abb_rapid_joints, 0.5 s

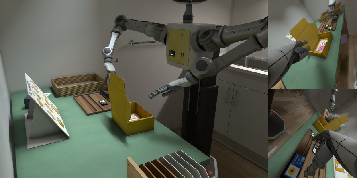R joints 77 89 -119 114 -28 20 63, 476 -316 908, 24 0 -97, 1 100 0, 104, tips 8 -13 131, 25 115 133, 6 116 134, -12 117 130. L joints 45 110 -83 143 42 -11 32, 422 345 977, 8 -6 -99, -70 70 -10, 40, tips 30 -104 101, 29 -155 105, 5 -166 110, -19 -156 105. Torso joints 754. Base. Camera 1070 1127 1396, -46 -83 -33, -88 48 0
T_ROB_R: MoveAbsJ [76.9,88.9,-119.3,113.7,-27.9,20.4,63.2], vmax, fine, tool0;
T_ROB_R: g_MoveTo 103.7;
T_ROB_R: Set_thumb [8.4,-13.3,131.2];
T_ROB_R: Set_index [25.2,115.1,132.9];
T_ROB_R: Set_middle [6.2,116.2,133.6];
T_ROB_R: Set_ring [-11.7,116.9,129.5];
T_ROB_L: MoveAbsJ [45.3,109.7,-83.4,143.4,42.3,-11.4,31.6], vmax, fine, tool0;
T_ROB_L: g_MoveTo 40.1;
T_ROB_L: Set_thumb [30.4,-104.2,100.7];
T_ROB_L: Set_index [28.8,-155.3,104.5];
T_ROB_L: Set_middle [4.7,-165.7,110.0];
T_ROB_L: Set_ring [-19.2,-156.5,105.2];
Set_torso [753.7];
Set_base [0.0,0.0,0.0];

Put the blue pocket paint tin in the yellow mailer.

T_ROB_R: MoveAbsJ [71.8,92.7,-115.2,110.3,-24.3,25.4,55.2], vmax, fine, tool0;
T_ROB_R: Set_thumb [8.8,-12.6,132.1];
T_ROB_R: Set_index [25.1,115.2,132.5];
T_ROB_L: MoveAbsJ [45.4,109.7,-83.4,143.4,42.3,-11.6,31.7], vmax, fine, tool0;
T_ROB_L: g_MoveTo 39.6;
T_ROB_L: Set_thumb [30.3,-104.2,100.7];
T_ROB_L: Set_index [28.6,-155.1,104.9];
T_ROB_L: Set_middle [4.8,-165.6,110.6];
Set_base [0.0,-0.1,0.0];
